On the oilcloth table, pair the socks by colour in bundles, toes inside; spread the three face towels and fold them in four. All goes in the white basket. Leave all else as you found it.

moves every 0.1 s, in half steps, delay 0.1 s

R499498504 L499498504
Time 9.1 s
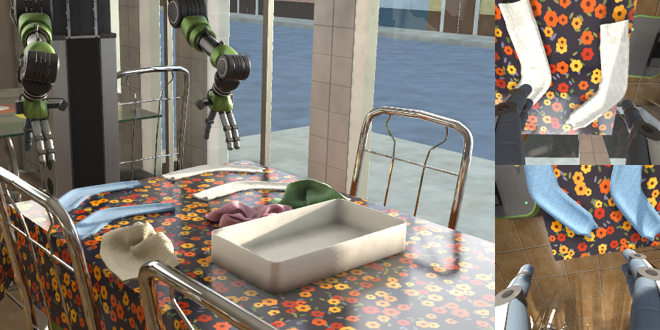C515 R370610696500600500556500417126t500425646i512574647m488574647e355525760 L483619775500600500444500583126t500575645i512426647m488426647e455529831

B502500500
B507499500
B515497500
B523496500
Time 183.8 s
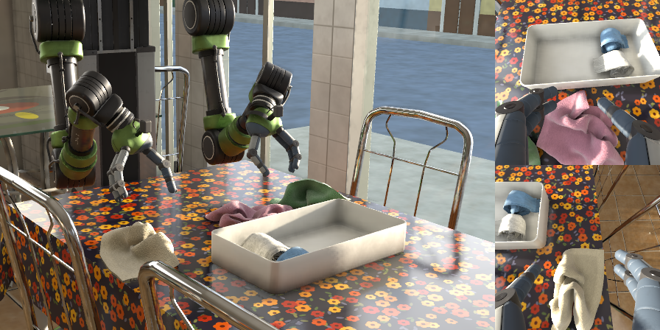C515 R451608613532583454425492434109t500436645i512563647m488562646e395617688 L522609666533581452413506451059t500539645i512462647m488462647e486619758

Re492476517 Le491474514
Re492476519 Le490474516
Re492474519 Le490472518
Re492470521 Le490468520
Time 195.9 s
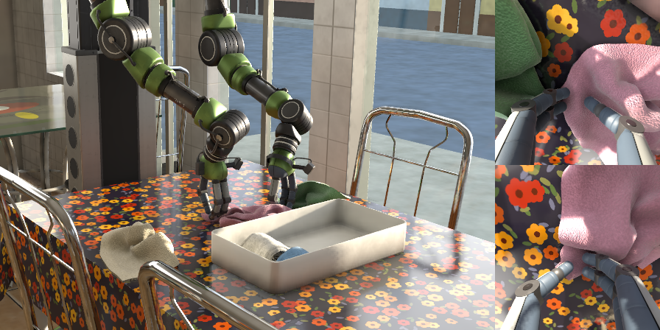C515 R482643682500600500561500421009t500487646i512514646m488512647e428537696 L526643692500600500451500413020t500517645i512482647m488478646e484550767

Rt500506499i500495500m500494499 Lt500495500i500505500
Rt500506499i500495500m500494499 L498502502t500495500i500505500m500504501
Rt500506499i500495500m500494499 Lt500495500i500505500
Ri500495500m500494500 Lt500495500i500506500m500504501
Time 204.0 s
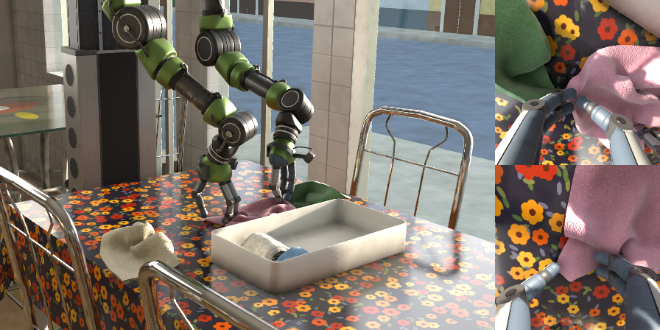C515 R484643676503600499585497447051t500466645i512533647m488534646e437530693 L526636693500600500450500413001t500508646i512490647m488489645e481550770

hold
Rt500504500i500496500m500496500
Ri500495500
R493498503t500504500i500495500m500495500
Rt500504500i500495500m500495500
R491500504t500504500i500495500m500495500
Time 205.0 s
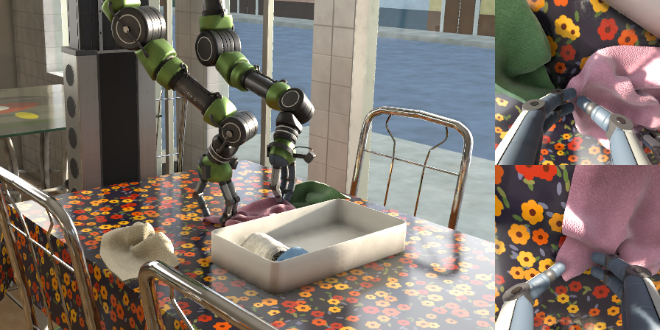C515 R484643676503600499585497447036t500474645i512528647m488526646e437531693 L526636693500600500450500413001t500508646i512490647m488489645e481550770

Rt500504500i500495500m500495500
Rt500504500i500495500m500495500
Rt500504500i500495500m500495500
Rt500504500m500495500
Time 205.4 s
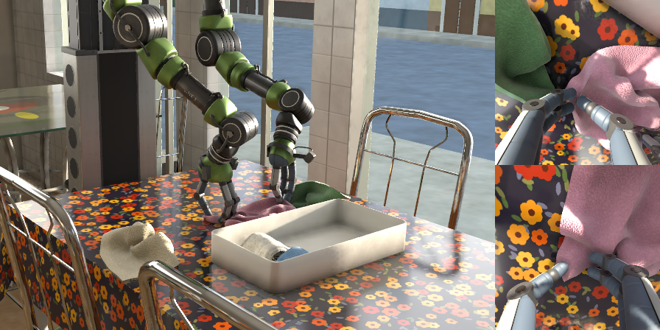C515 R485643676503600499585497447027t500478645i512525646m488521647e438530693 L526636693500600500450500413001t500508646i512490647m488489645e481550770

Rt500504500i500495500m500495500
Rt500504500i500501500m500495500
Rt500504500i500501500m500495500
Rt500504500m500495500
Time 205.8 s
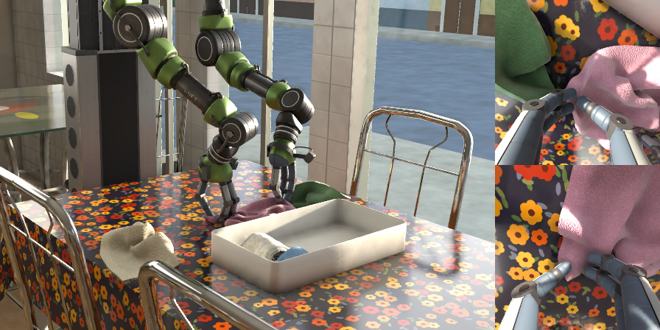C515 R485643676503600499585497447019t500483645i512523646m488515647e438530693 L526636693500600500450500413001t500508646i512490647m488489645e481550770

R491498502t500504501m500494500
Rt500504501i500501501m500494500
R491500502t500505500m500494500
R493502503t500506499m500493499
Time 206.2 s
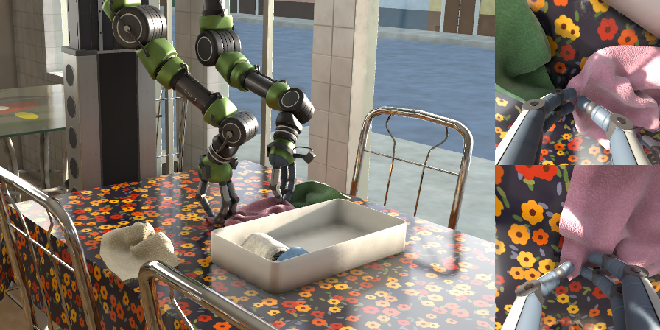C515 R484643676503600499585498447013t500487646i512524646m488510647e437531693 L526636693500600500450500413001t500508646i512490647m488489645e481550770

Rt500507499m500493499
Rm500492499
Rt500506498i500497500m500493497
Rt500516492i500488498m500484493
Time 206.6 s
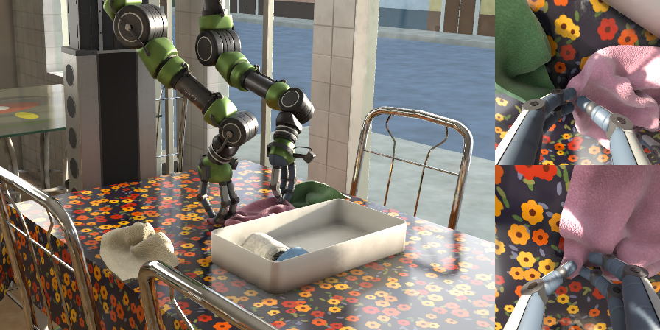C515 R485643676503600499585497447009t500490646i512524646m488509649e438530693 L526636693500600500450500413001t500508646i512490647m488489645e481550770

R491500502t500525485i500481494m500477487
R491498502t500526483i500480493m500475486
Rt500524485m500474486
R493500503
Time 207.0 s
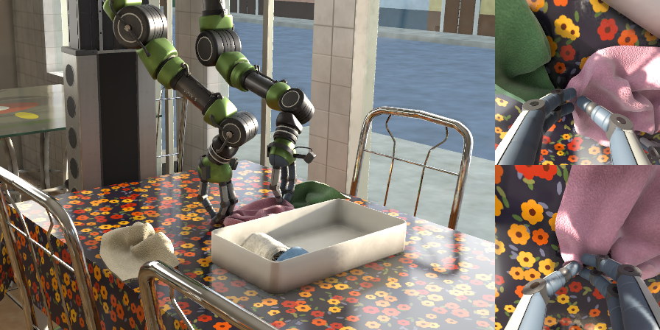C515 R484643676502600499585498447000t500496643i512514644m488508648e437530693 L526636693500600500450500413001t500508646i512490647m488489645e481550770

Rt500522487
hold
R496500501
R496502501
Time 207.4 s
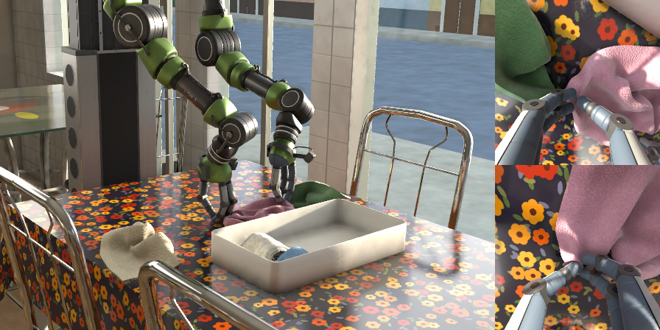C515 R484643676502600499585498447000t500497643i512513643m488508648e438530693 L526636693500600500450500413001t500508646i512490647m488489645e481550770

hold
hold
hold
hold
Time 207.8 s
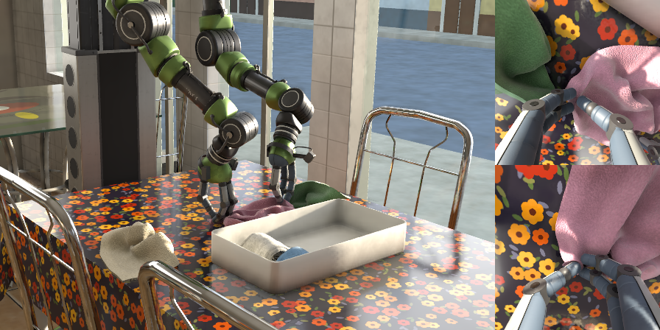C515 R484643676502600499585498447000t500497643i512513643m488508648e440528692 L526636693500600500450500413001t500508646i512490647m488489645e481550770

R495498503
hold
R495500503
hold
hold
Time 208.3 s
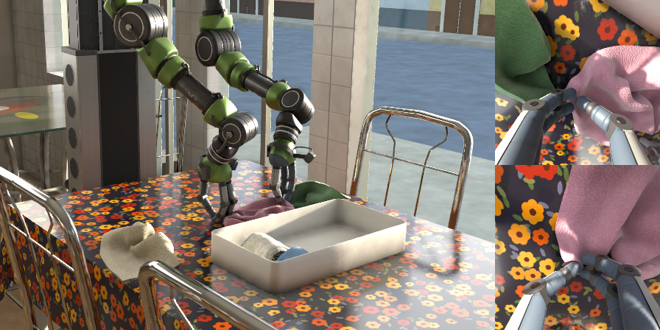C515 R484643676502600499585498447000t500497643i512513643m488508648e438529693 L526636693500600500450500413001t500508646i512490647m488489645e481550770

hold
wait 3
R496492501 L498488502500500502500
R494478501498500498500 L498478500
R492460500497500495500 L496464499
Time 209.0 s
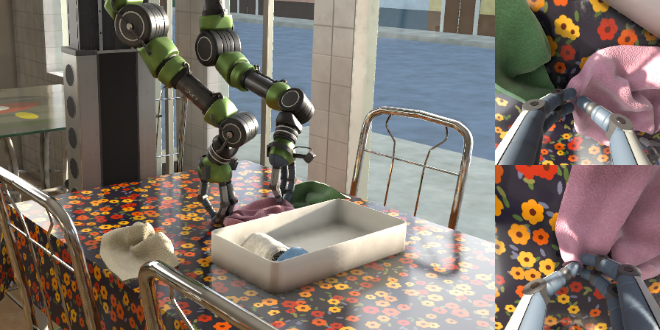C515 R484643676502600499585498447000t500497643i512513643m488508648e435532694 L526635693500600500450500413001t500508646i512490647m488489645e481550770

R488444499495498493500 L492454498
R486434497494496491500 L488450498500496500500
R485432493493496486500 L489452496500492500500
R484434487491494484500 L487454493500490500500
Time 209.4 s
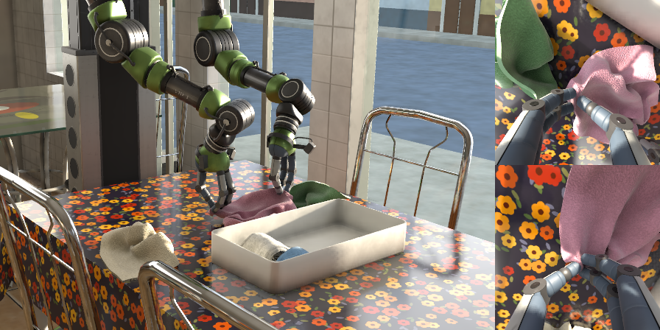C515 R483635676505600497585494448000t500497643i512513643m488508648e423540699 L525629693499600500451499413001t500508646i512490647m488489645e480551772

R483436484490494481500 L488454491500490500500
R483438482487492477500 L486454491500488500500
R481438482485492474500 L487454493500488500500
R482440480485492472500 L485452493500488500500
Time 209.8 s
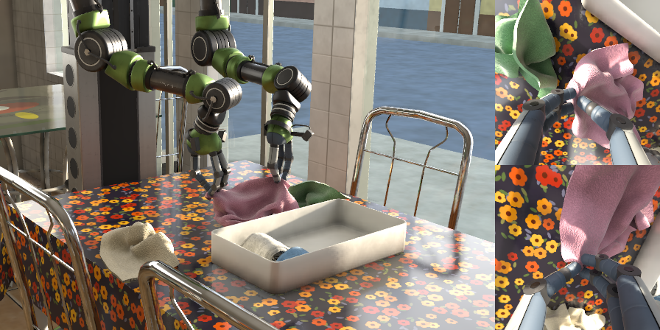C515 R481624673517598492586481452000t500497643i512513643m488508648e410546704 L523621691499600500456500410001t500508646i512490647m488489645e478551774

R480440477485494474500 L485450493500490500500
R481442475487494477500 L487448493500490500500
R481444474488492479500 L487448493500490500500
R483448472491494484500 L489450494500490500500
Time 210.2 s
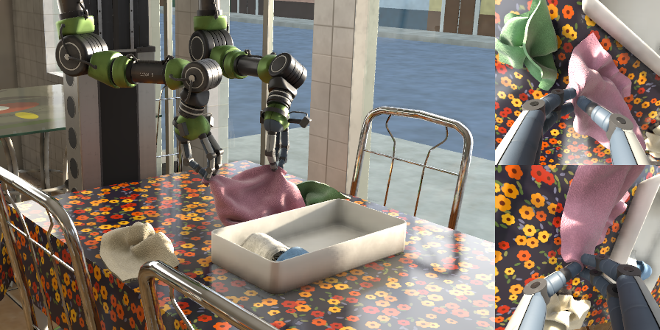C515 R478613669532593484584464458000t500497643i512513644m488508648e397549709 L521612690499600500463499407001t500508646i512490647m488489645e476551775

R485454474494494489500 L489454494500490500500
R488462479495496493500 L491462494500492500500
R491472484497496493500 L493472496
R494484491 L494484499
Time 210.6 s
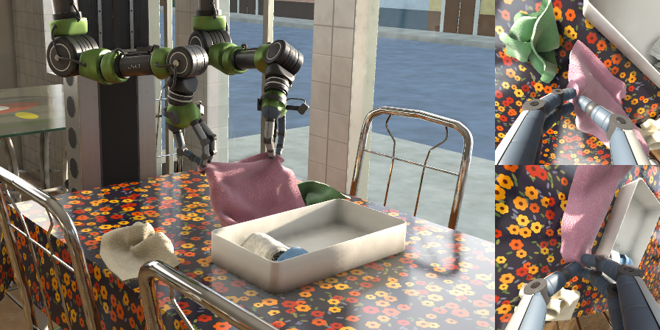C515 R476605664540590482582456463000t500497643i512513644m488508648e392550710 L519604688500600500468500405001t500508646i512490647m488489645e475551776

L496492499500498500500
hold
R500498502498500500500
hold
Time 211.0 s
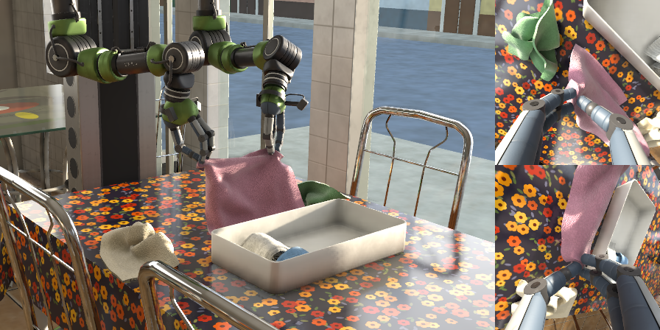C515 R475603663542589482581454464000t500497643i512513644m488508648e392550710 L519603688499600500469500405001t500508646i512490647m488489645e475551776

hold
hold
hold
R498500502
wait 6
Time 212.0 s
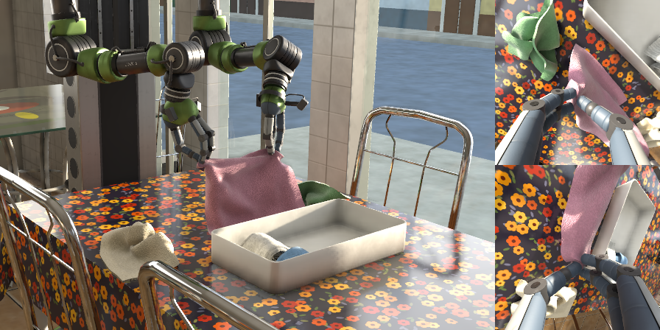C515 R475603663542589481581454464000t500497643i512513644m488508648e391550711 L519603688499600500469500405001t500508646i512490647m488489645e475551776

R495488495498498498500 L498488502500498500500
R493474486497496493500 L496474501500496500500
R485456476496492489500 L490456498500492498500
R477446475493490484500 L485446501500490498500
R468462489494490489500 L477462513500488498500
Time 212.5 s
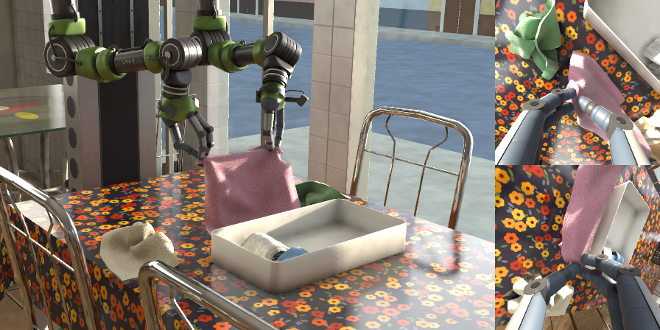C515 R475599661545587481581451467000t500498643i512513644m488508648e390550711 L518599688499600500471500404001t500508646i512490647m488489645e475551776

R461486510497490495500 L467486532500488500500
R458514532500492502500 L460514547500490500500
R458528546501494506500 L458528554500492500500
R460538553504496511500 L459538559500494500500
